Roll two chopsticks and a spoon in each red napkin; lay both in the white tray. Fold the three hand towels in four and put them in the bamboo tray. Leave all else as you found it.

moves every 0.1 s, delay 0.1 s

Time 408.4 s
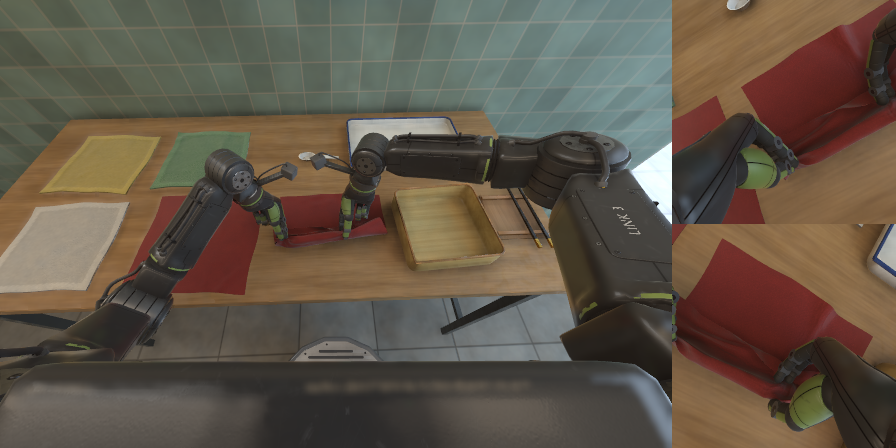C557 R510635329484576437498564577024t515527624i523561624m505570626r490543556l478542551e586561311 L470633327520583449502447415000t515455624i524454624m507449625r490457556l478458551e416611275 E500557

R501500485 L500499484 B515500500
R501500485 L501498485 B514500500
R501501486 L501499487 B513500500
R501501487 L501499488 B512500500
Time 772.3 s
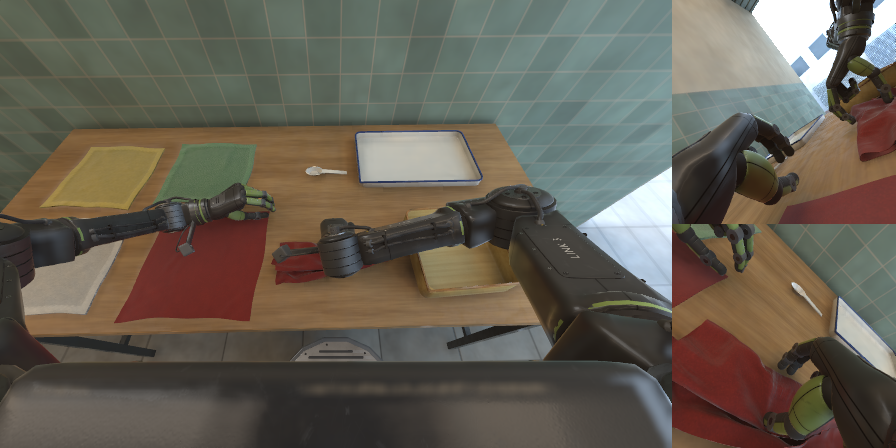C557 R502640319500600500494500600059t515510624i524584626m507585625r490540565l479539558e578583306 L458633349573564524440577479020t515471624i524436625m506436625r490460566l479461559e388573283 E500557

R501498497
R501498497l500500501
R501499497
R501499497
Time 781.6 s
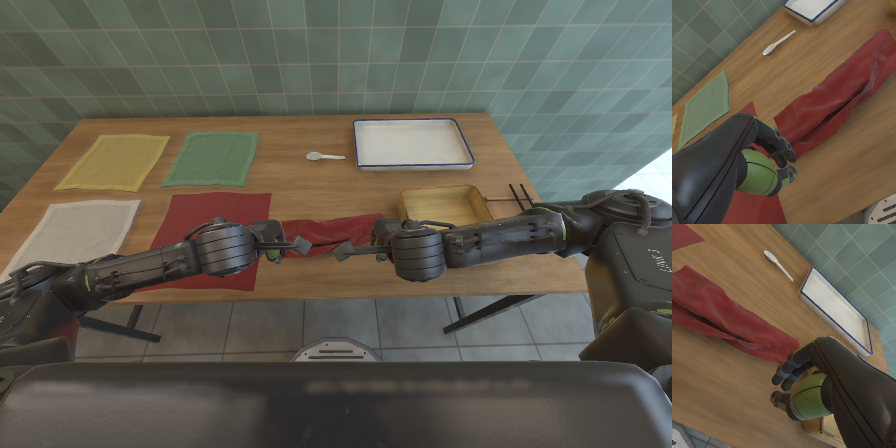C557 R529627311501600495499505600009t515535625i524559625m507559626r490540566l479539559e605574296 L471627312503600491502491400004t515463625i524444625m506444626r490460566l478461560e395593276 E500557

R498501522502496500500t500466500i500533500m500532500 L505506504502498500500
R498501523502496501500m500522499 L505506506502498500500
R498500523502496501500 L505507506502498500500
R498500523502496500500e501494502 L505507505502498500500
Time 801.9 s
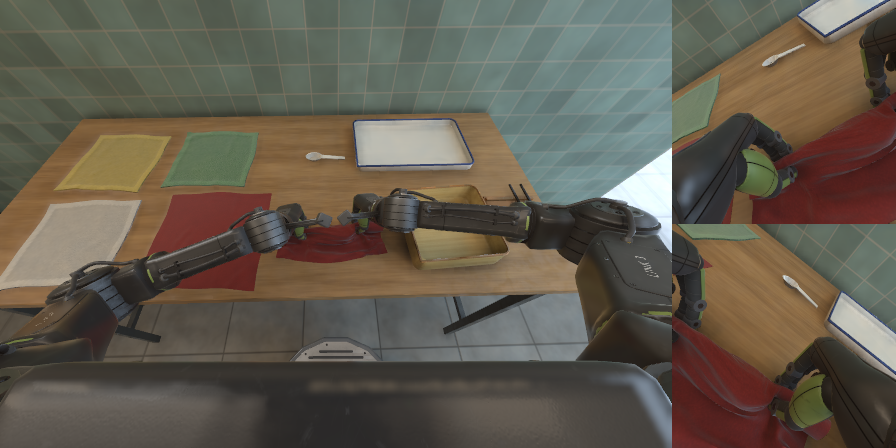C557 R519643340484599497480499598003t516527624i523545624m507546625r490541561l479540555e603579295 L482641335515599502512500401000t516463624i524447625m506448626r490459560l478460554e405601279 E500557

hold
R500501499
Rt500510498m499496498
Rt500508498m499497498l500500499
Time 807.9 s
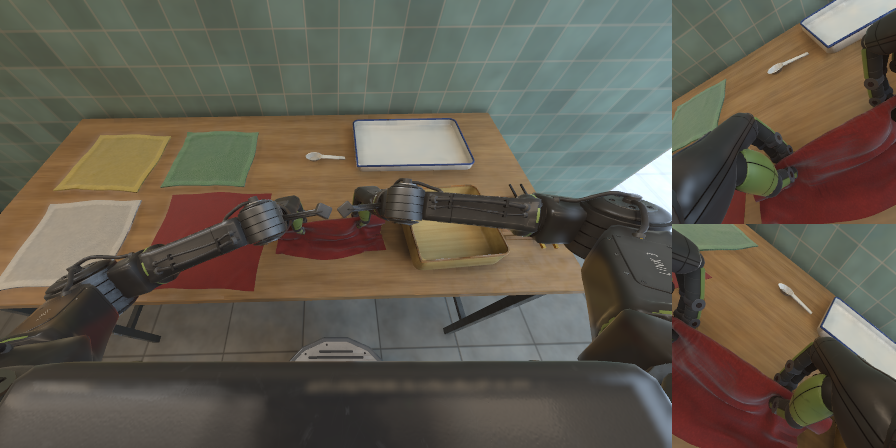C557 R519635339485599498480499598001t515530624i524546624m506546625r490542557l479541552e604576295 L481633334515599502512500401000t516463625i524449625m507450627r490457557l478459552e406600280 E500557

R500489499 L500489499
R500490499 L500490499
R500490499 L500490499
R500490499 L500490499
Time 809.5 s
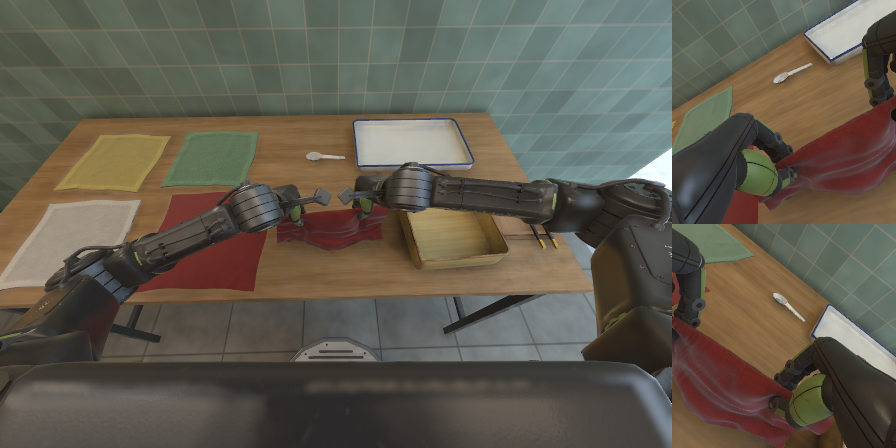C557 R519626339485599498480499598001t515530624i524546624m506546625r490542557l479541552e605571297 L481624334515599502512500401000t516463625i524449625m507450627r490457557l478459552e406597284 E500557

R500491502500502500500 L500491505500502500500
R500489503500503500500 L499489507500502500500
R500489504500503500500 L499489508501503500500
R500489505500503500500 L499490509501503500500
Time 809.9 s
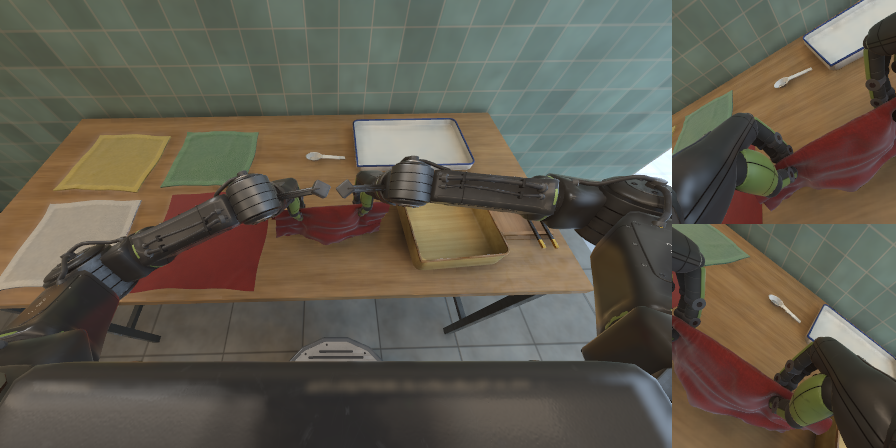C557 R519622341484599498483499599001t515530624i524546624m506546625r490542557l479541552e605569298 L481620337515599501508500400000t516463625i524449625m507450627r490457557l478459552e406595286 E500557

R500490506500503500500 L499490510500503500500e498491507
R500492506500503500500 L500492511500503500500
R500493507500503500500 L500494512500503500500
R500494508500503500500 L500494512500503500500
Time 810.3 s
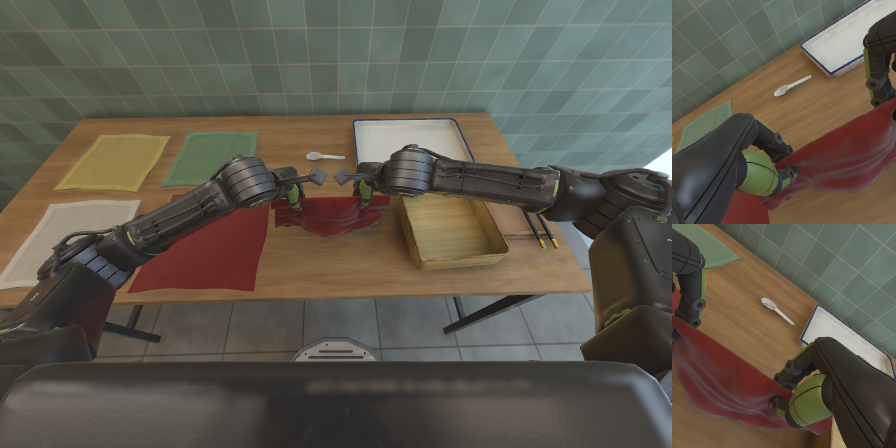C557 R519619344484599498487500599001t515530624i524546624m506546625r490542557l479541552e604568299 L481617342515599501504500400000t516463625i524449625m507450627r490457557l478459552e406592288 E500557

R500495508500503500500 L499495513500503500500
R500495509500503500500 L499495513
R500495510 L499496513501502500500
R500496510501502500500 L500496514501503500500
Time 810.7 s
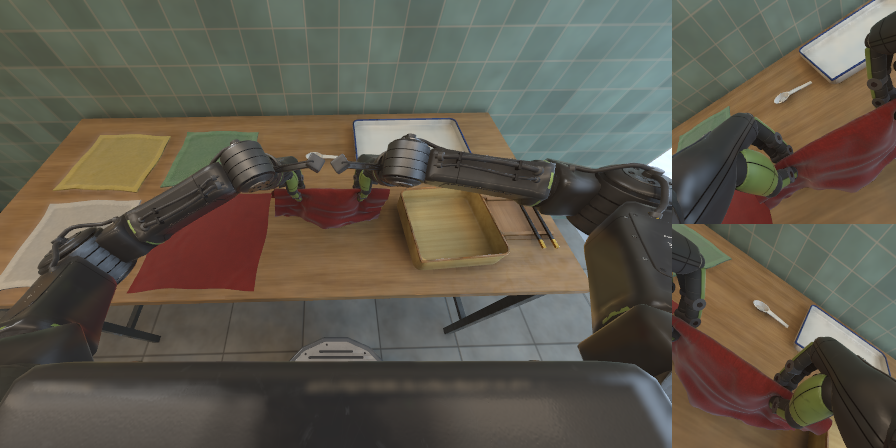C557 R519617348484599499492500600001t515530624i524546624m506546625r490542557l479541552e602568300 L481615348515599500500500400000t516463625i524449625m507450627r490457557l478459552e407591290 E500557

R500496510501503500500 L500496514
R500497510 L500497513500502499500
R500497511500502500500 L499498512500502500500
R500498510e495496504 L499498512501502500500
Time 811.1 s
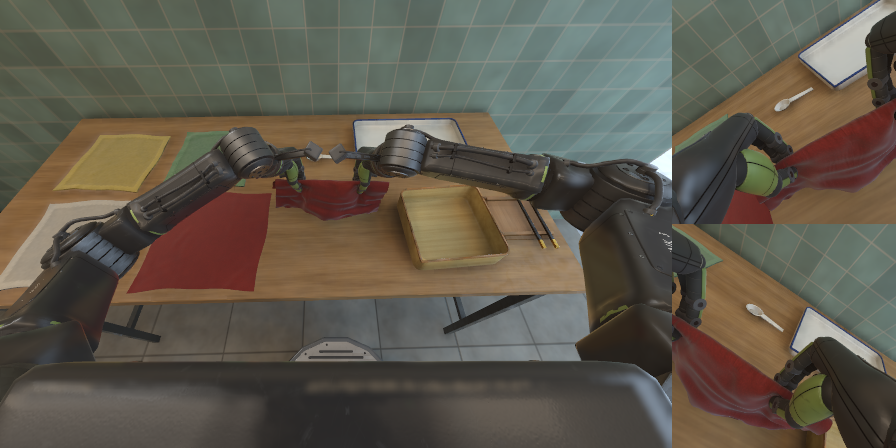C557 R519616354484599500495499600001t515530624i524546624m506546625r490542557l479541552e599567302 L481614355515599499496500400000t516463625i524449625m507450627r490457557l478459552e408589292 E500557

R500498508500501500500 L500498511
R500498504 L500499506
R500499501 L500499501500500500500
hold
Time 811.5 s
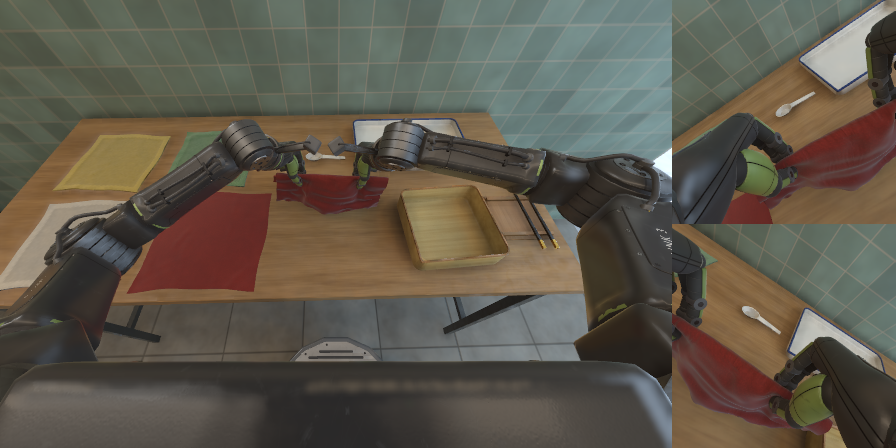C557 R519616356484599500496500600001t515530624i524546624m506546625r490542557l479541552e599566302 L481614358516599500495500400000t516463625i524449625m507450627r490457557l478459552e409588293 E500557

hold
hold
hold
hold
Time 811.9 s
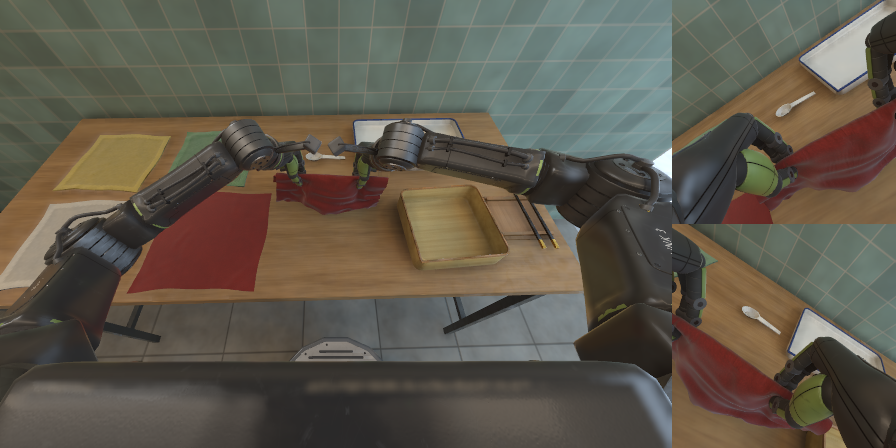C557 R519616357484599500496500600001t515530624i524546624m506546625r490542557l479541552e598566303 L481614358516599500495500400000t516463625i524449625m507450627r490457557l478459552e409588293 E500557

L500499498
hold
hold
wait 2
R501496505 L500497505
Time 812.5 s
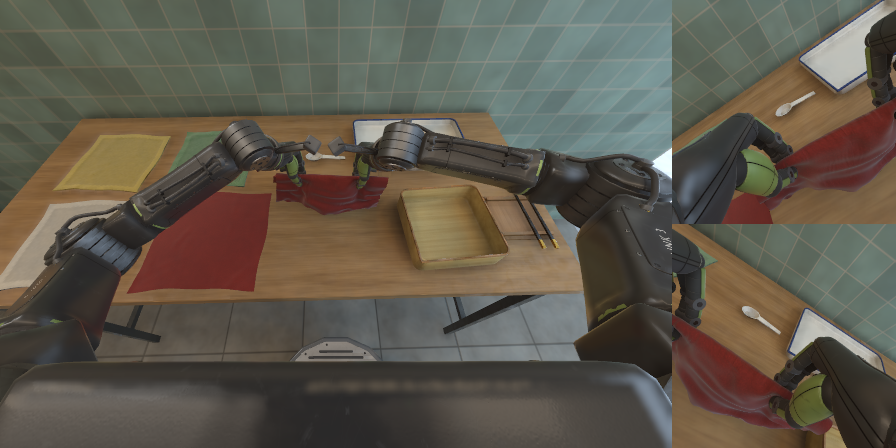C557 R519616357484599500496500600001t515530624i524546624m506546625r490542557l479541552e598566303 L481614358516599500495500400000t516463625i524449625m507450627r490457557l478459552e409588293 E500557

R501494511 L501494511
R501493514 L502493515
R502492515 L502493516
R502491516 L501492517
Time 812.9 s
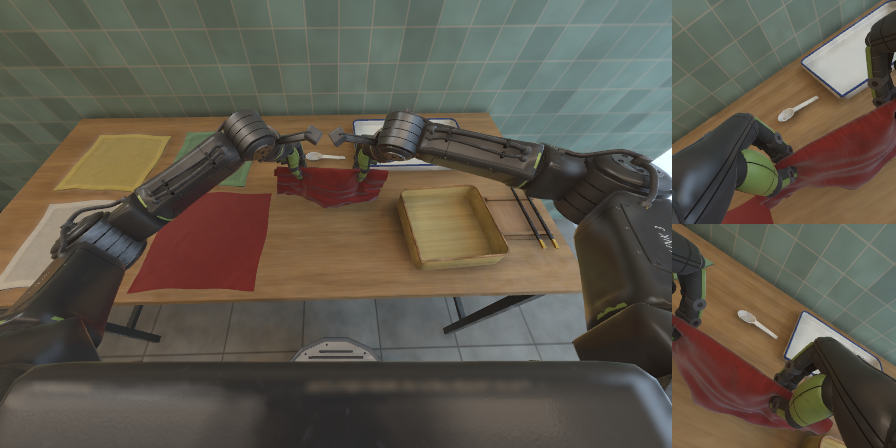C557 R520614362484599500496500600001t515530624i524546624m506546625r490542557l479541552e597565303 L481612363516599499495500400000t516463625i524449625m507450627r490457557l478459552e411587295 E500557

R501491517 L501491517
R501491518 L502491518
R502491518 L502491519
R502492517 L502491518
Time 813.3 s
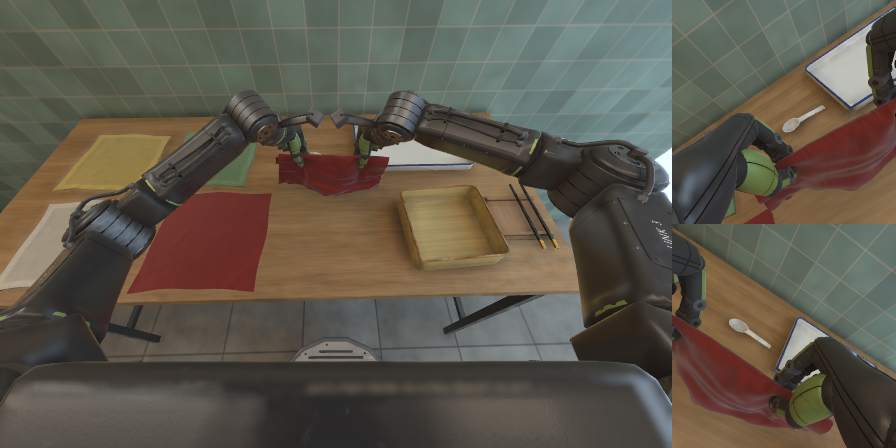C557 R521611370484599500496499600001t515530624i524546624m506546625r490542557l479541552e595563305 L482609372516599499495500400000t516463625i524449625m507450627r490457557l478459552e415585299 E500557

R502492517e491492506 L501492517
R502491517 L502492517
R502492515 L501492516
R501493514 L501493514
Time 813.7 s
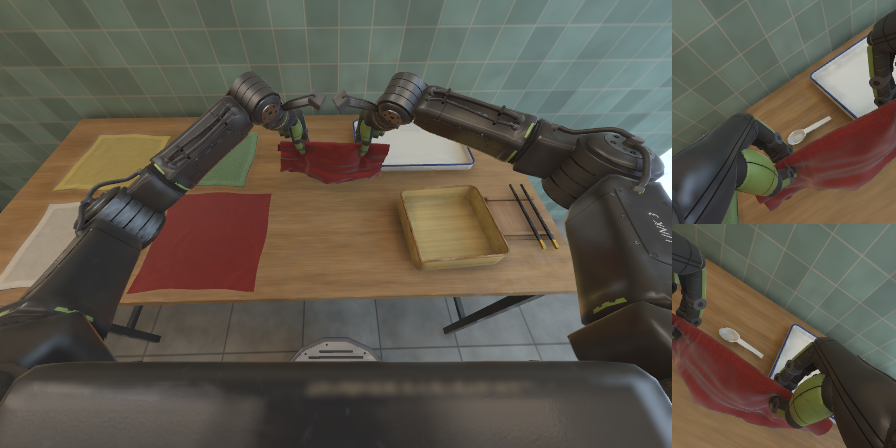C557 R521608378484599500496499600001t515530624i524546624m506546625r490542557l479541552e592561307 L483606380516599499495500400000t516463625i524449625m507450627r490457557l478459552e419581303 E500557

R501493512 L501494512
R501495506 L501496507
hold
hold
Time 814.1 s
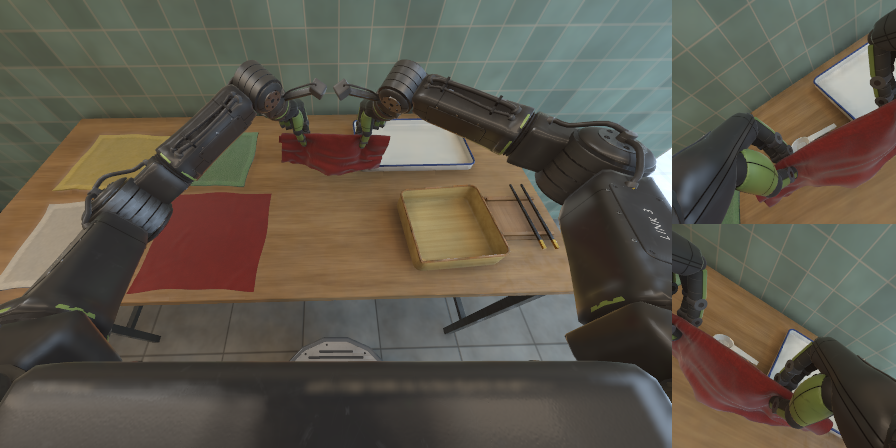C557 R522606383484599500496499600001t515530624i524546624m506546625r490542557l479541552e589560308 L483604384516599499495500400000t516463625i524449625m507450627r490457557l478459552e423579305 E500557

hold
R500499499
hold
hold
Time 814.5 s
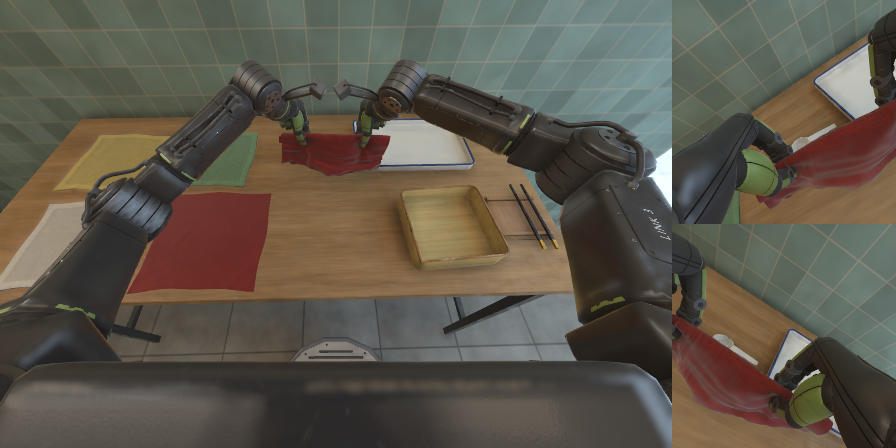C557 R522606383484599501496499600001t515530624i524546624m506546625r490542557l479541552e589560308 L483604384516599499495500400000t516463625i524449625m507450627r490457557l478459552e423579305 E500557

B500499500
B501498500
B502496500
R501499499499500500500 B502495500
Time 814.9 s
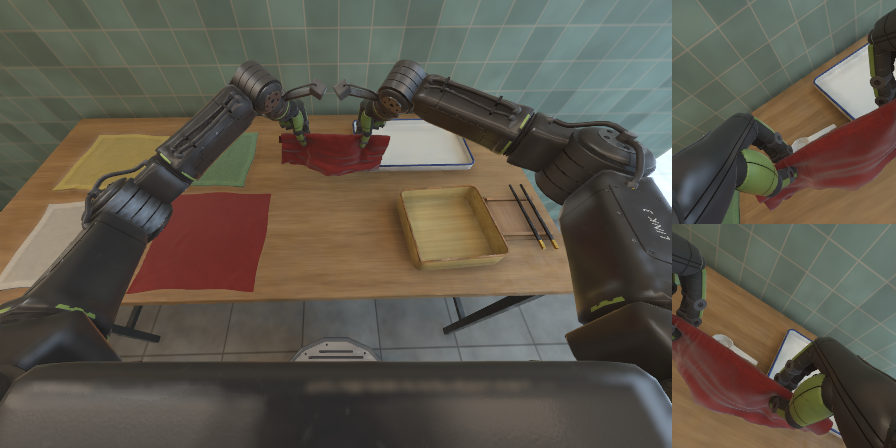C557 R522606383484599501496499600001t515530624i524546624m506546625r490542557l479541552e589560309 L483604384516599499495500400000t516463625i524449625m507450627r490457557l478459552e423579305 E500557

B502494500
B503493500
B503492500
B504492500
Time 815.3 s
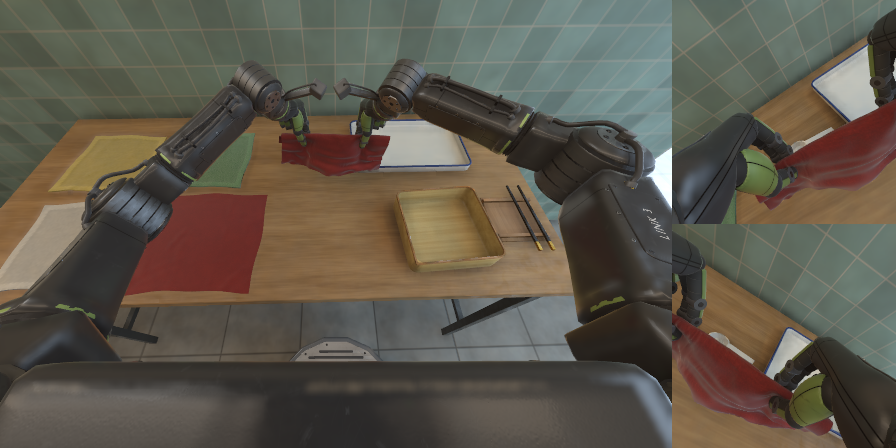C557 R522606383484599500496500600001t515530624i524546624m506546625r490542557l479541552e588560308 L483604384516599499495500400000t516463625i524449625m507450627r490457557l478459552e422579305 E500557

B504491500
B504490500
R500499499 B504490500
B504491500
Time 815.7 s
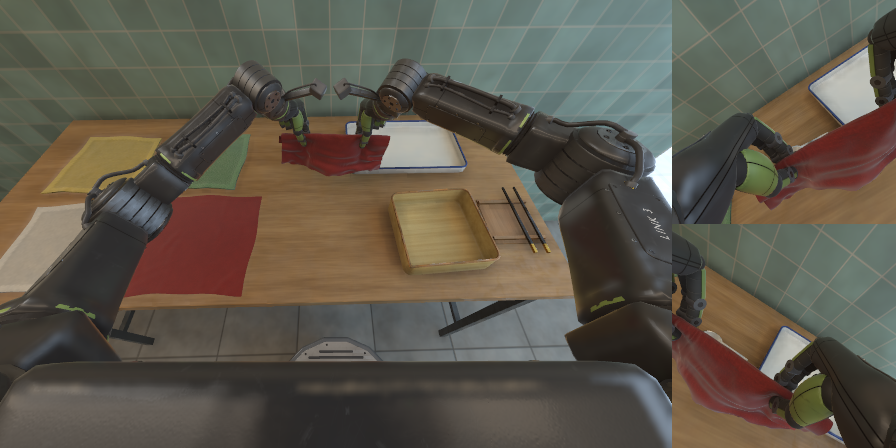C557 R522606383484599500496500600001t515530624i524546624m506546625r490542557l479541552e588559308 L483604384516599499495500400000t516463625i524449625m507450627r490457557l478459552e422579305 E500557

B503492500
B503492500
B503493500
B503493500
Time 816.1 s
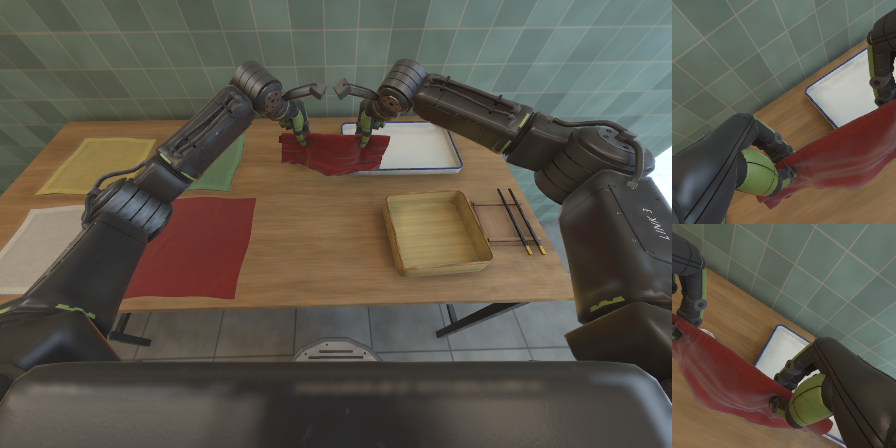C557 R522606383484599500496500600001t515530624i524546624m506546625r490542557l479541552e588559308 L483604384516599499495500400000t516463625i524449625m507450627r490457557l478459552e422579305 E500557

B503494500
B502496500
B501498500
hold
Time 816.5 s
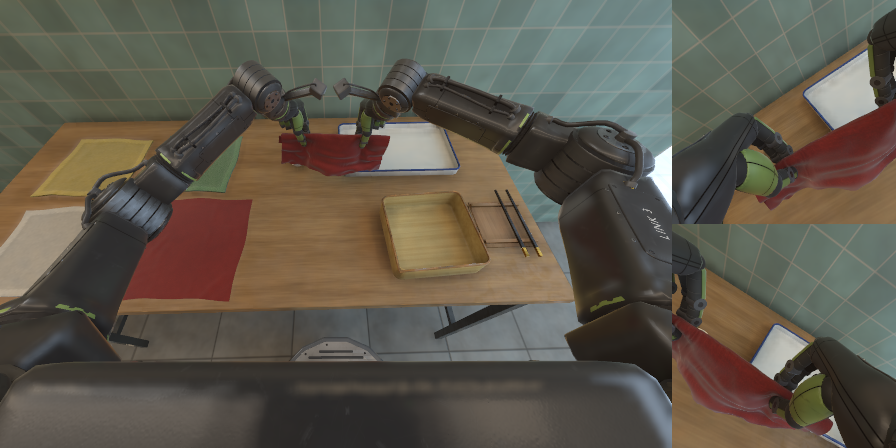C557 R522606383484599499496500600001t515530624i524546624m506546625r490542557l479541552e588559308 L483604384516599499495500400000t516463625i524449625m507450627r490457557l478459552e422579305 E500557

L499498498 B500499500
B501498500
B501497500
B502496500
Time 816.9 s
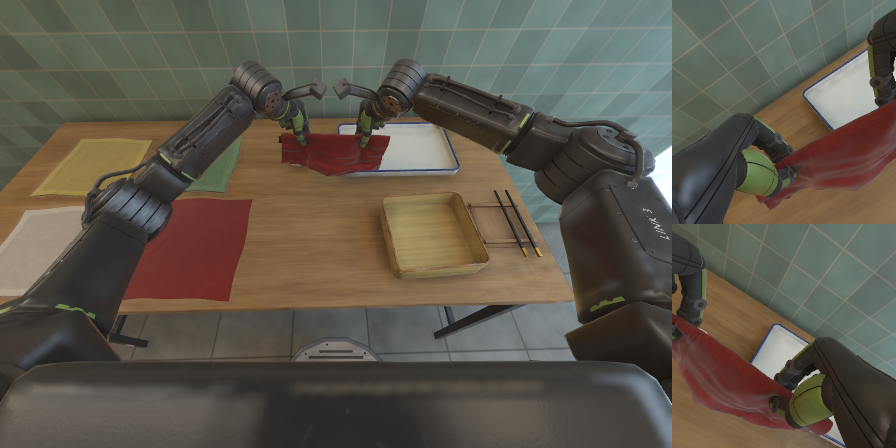C557 R522606383484599500496500600001t515530624i524546624m506546625r490542557l479541552e589559309 L484604384516599500495500400000t516463625i524449625m507450627r490457557l478459552e423579305 E500557

B502494500
B503493500
B503493500
B504492500
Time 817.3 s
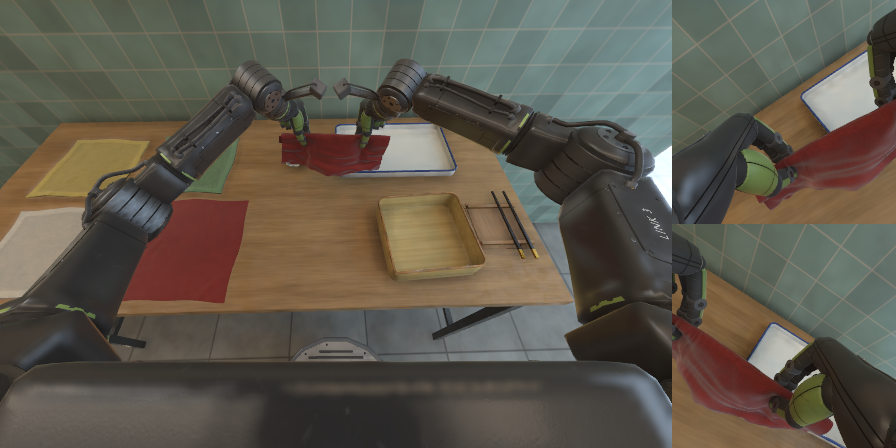C557 R522606383484599500496500600001t515530624i524546624m506546625r490542557l479541552e589560309 L483604384516599499495500400000t516463625i524449625m507450627r490457557l478459552e423579305 E500557

B504491500
B504491500
B504491500
B504491500
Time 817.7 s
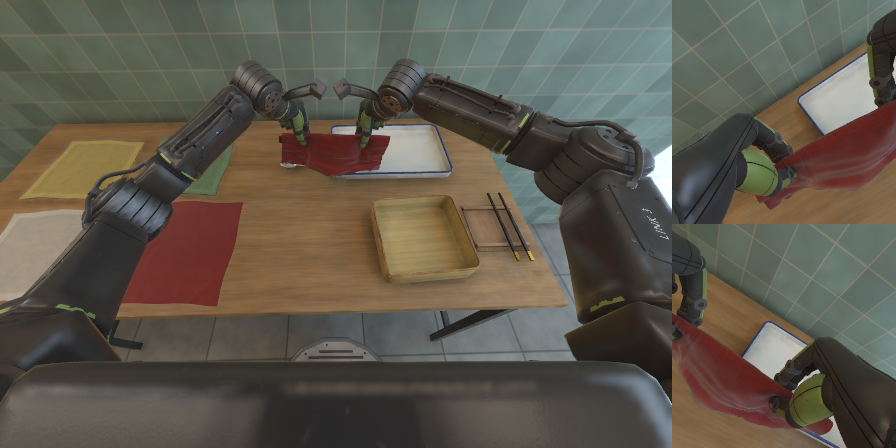C557 R522606383484599500496500600001t515530624i524546624m506546625r490542557l479541552e589559308 L483604384516599499495500400000t516463625i524449625m507450627r490457557l478459552e423579305 E500557

B503491500
B503491500
B503492500
B503493500
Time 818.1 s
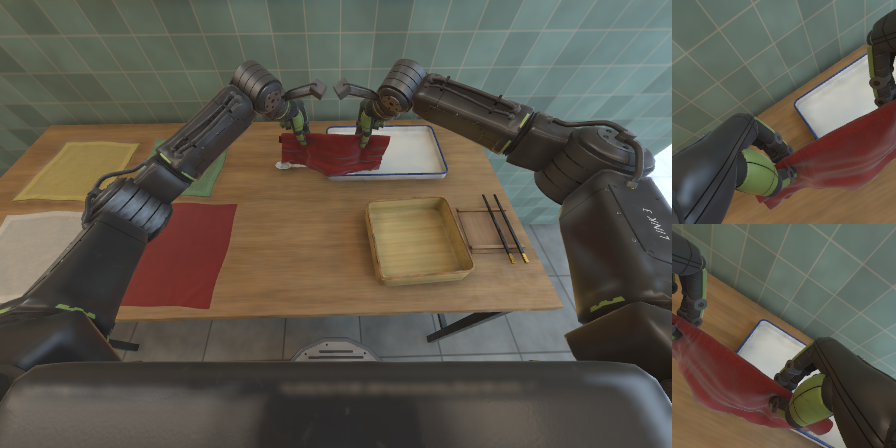C557 R522606383484599500496500600001t515530624i524546624m506546625r490542557l479541552e589559309 L483604384516599499495500400000t516463625i524449625m507450627r490457557l478459552e423579305 E500557

B503495500
B502496500
B501497500
hold
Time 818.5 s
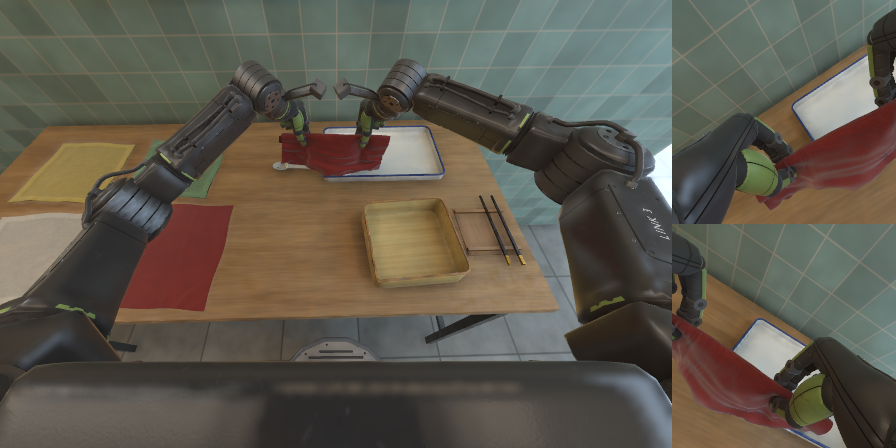C557 R522606383484599499496500600001t515530624i524546624m506546625r490542557l479541552e589559308 L483604384516599499495500400000t516463625i524449625m507450627r490457557l478459552e423579305 E500557

hold
B501499500
B501497500
B502496500
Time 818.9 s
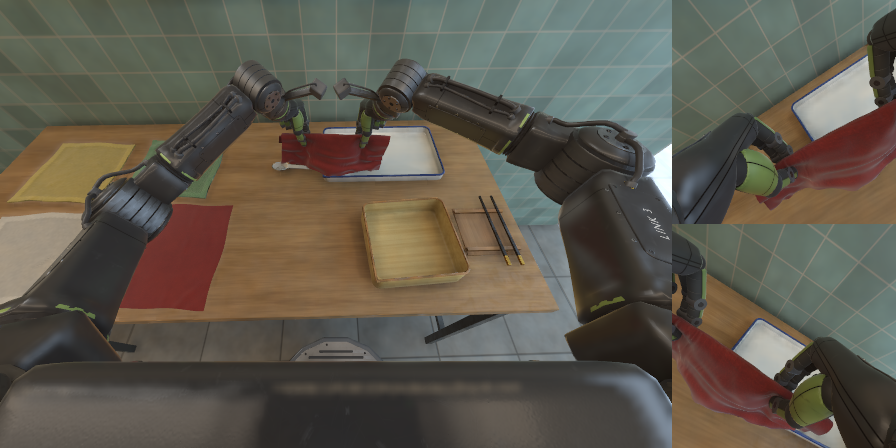C557 R522606383484599500496500600001t515530624i524546624m506546625r490542557l479541552e589559309 L484604384516599500495500400000t516463625i524449625m507450627r490457557l478459552e423579306 E500557

B502495500
B503493500
B503492500
B503492500
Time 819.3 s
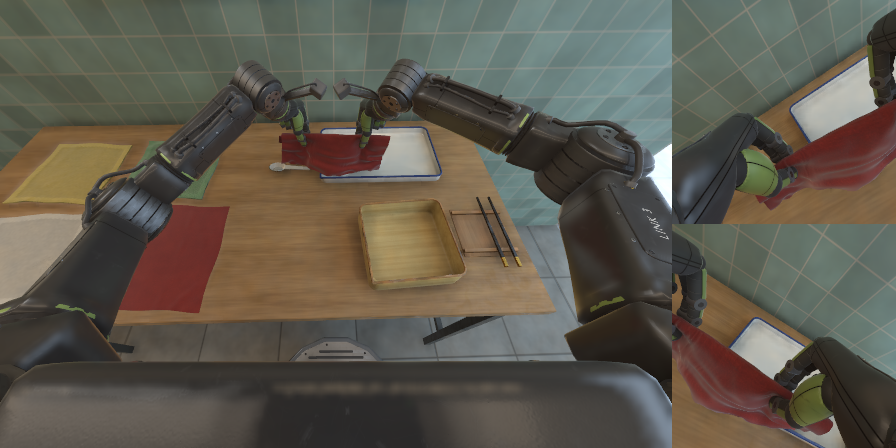C557 R522606383484599500496500600001t515530624i524546624m506546625r490542557l479541552e588560308 L484604384516599499495500400000t516463625i524449625m507450627r490457557l478459552e423579305 E500557

B504492500
B504491500
B504490500
B504490500
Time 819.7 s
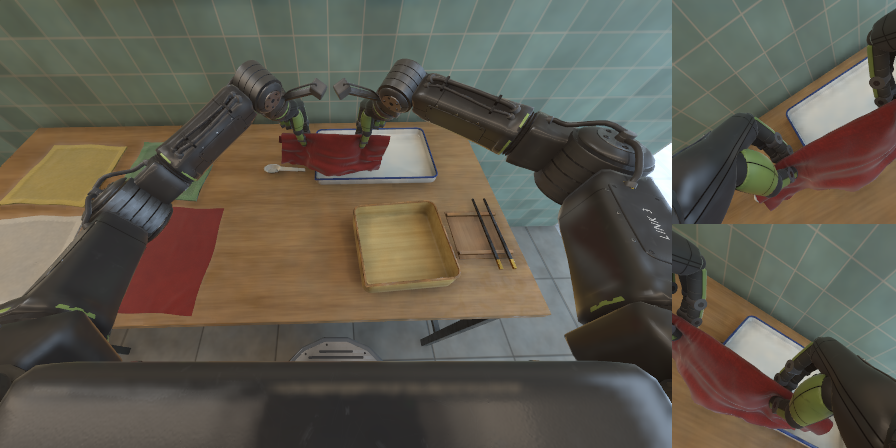C557 R522606383484599500496500600001t515530624i524546624m506546625r490542557l479541552e588559308 L484604384516599499495500400000t516463625i524449625m507450627r490457557l478459552e422579305 E500557

B504491500
B503492500
B503492500
B503493500
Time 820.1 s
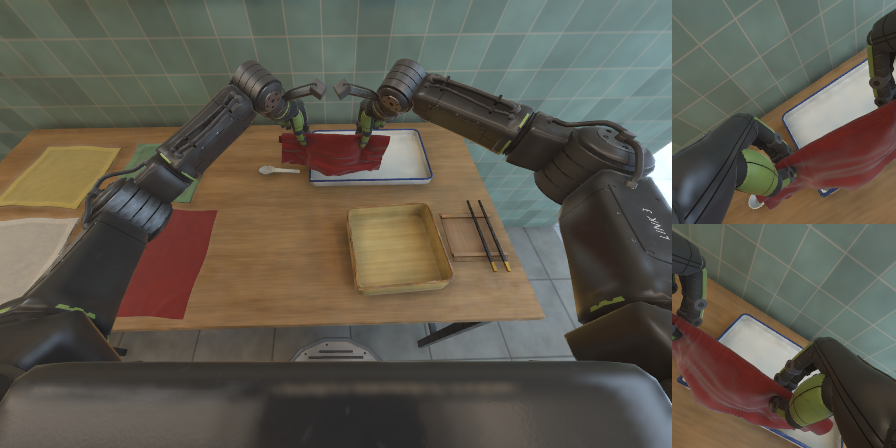C557 R522606383484599500496500600001t515530624i524546624m506546625r490542557l479541552e588559308 L483604384516599499495500400000t516463625i524449625m507450627r490457557l478459552e422579305 E500557

B503494500
B502495500
B502496500
hold
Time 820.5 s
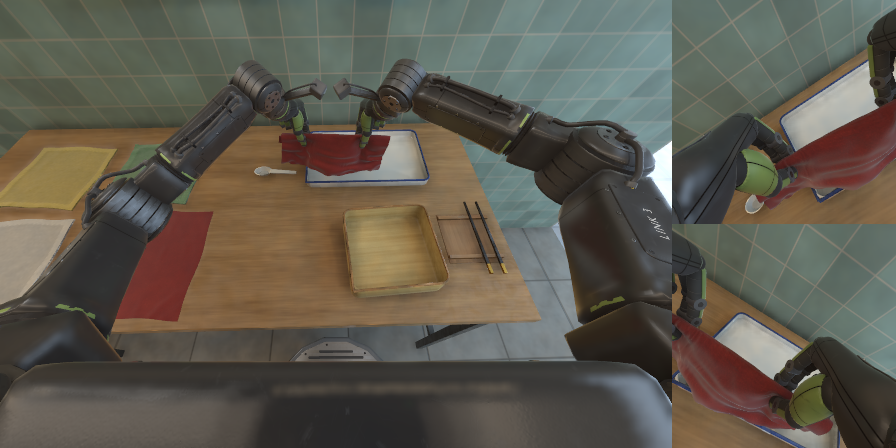C557 R522606383484599500496500600001t515530624i524546624m506546625r490542557l479541552e588559308 L483604384516599499495500400000t516463625i524449625m507450627r490457557l478459552e422579305 E500557

hold
B500499500
B501498500
B501497500
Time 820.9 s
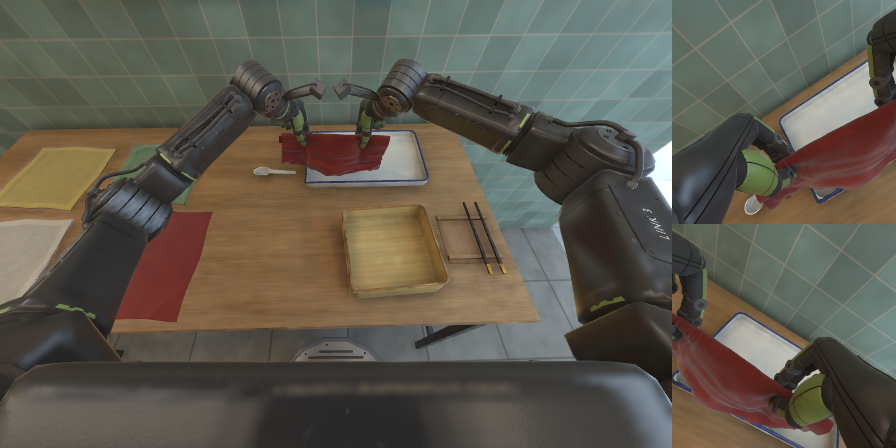C557 R522606383484599500496500600001t515530624i524546624m506546625r490542557l479541552e589559309 L484604384516599499495500400000t516463625i524449625m507450627r490457557l478459552e423579305 E500557

B502495500
B503494500
B503493500
B503492500
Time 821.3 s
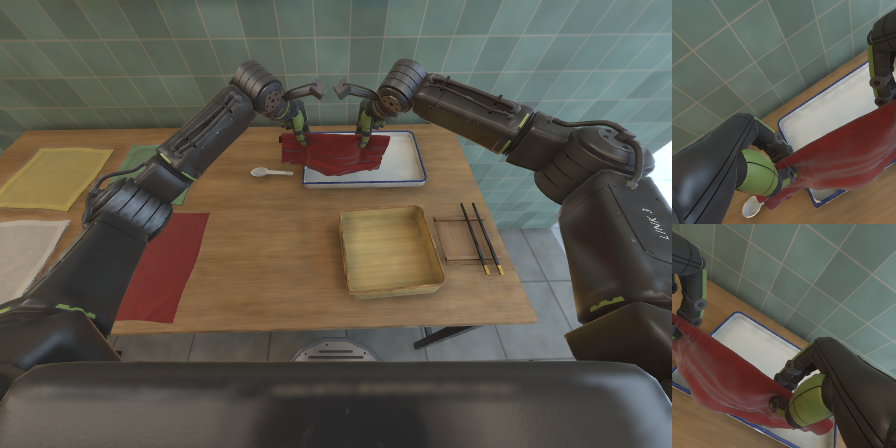C557 R522606383484599500496500600001t515530624i524546624m506546625r490542557l479541552e589559309 L483604384516599499495500400000t516463625i524449625m507450627r490457557l478459552e423579305 E500557

B503491500
B504491500
B504491500
B504491500
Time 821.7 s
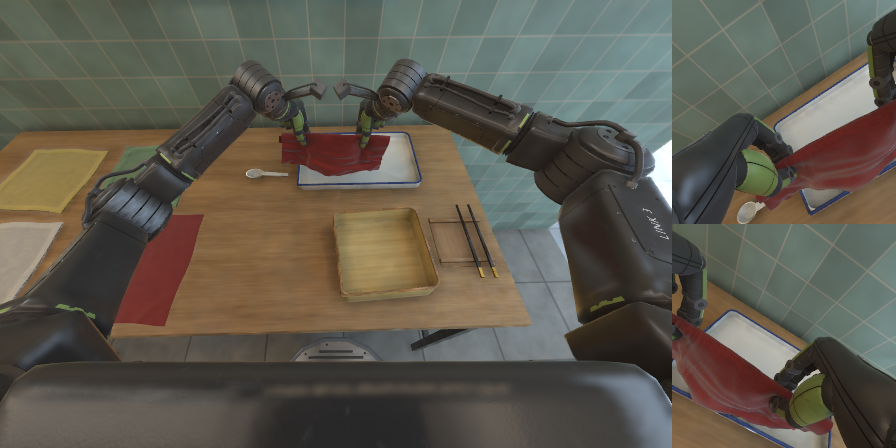C557 R522606383484599500496500600001t515530624i524546624m506546625r490542557l479541552e588560308 L483604384516599500495500400000t516463625i524449625m507450627r490457557l478459552e422579305 E500557

B504491500
B504491500
B503492500
B503493500
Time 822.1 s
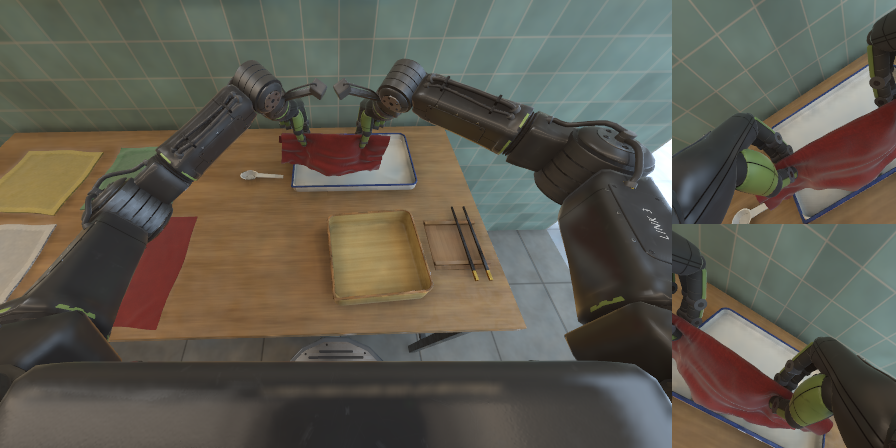C557 R522606383484599500496500600001t515530624i524546624m506546625r490542557l479541552e589559308 L483604384516599499495500400000t516463625i524449625m507450627r490457557l478459552e423579305 E500557

B503493500
B502494500
B502496500
B501498500
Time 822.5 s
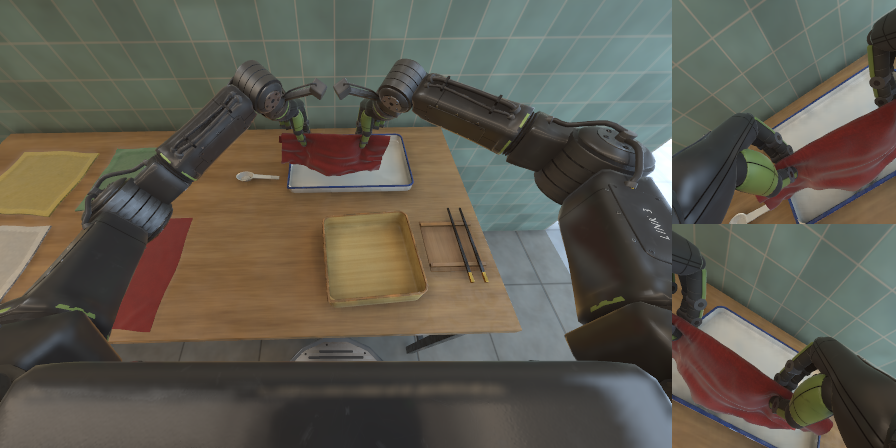C557 R522606383484599500496500600001t515530624i524546624m506546625r490542557l479541552e588559308 L483604384516599499495500400000t516463625i524449625m507450627r490457557l478459552e422579305 E500557

hold
B500499500
B501498500
B502497500
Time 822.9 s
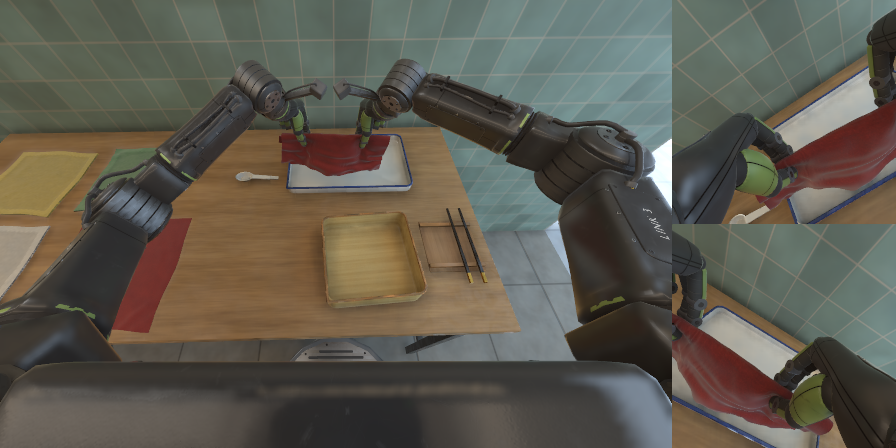C557 R522606383484599500496500600001t515530624i524546624m506546625r490542557l479541552e589559309 L484604384516599499495500400000t516463625i524449625m507450627r490457557l478459552e423579305 E500557

B502495500
B502494500
B503493500
B504492500
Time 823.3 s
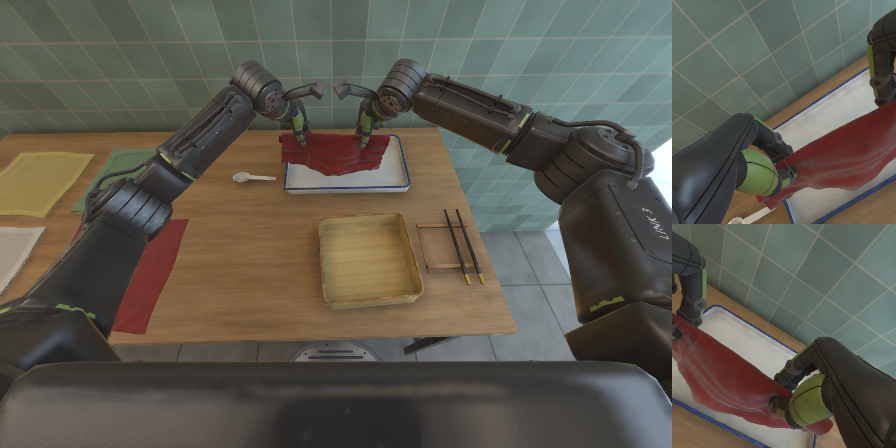C557 R522606383484599500496500600001t515530624i524546624m506546625r490542557l479541552e589560309 L484604384516599499495500400000t516463625i524449625m507450627r490457557l478459552e423579305 E500557

B504491500
B504490500
B504491500
B504491500
